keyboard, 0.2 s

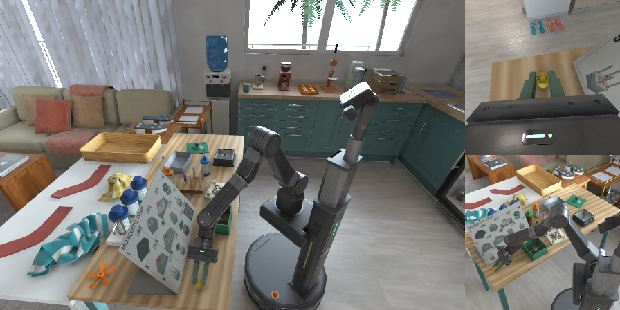R -121 842 432, -12 65 -75, -99 1 17, 23. Base. Camera 876, 0 55 84, 100 0 0

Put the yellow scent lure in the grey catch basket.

> r26 w3 x6
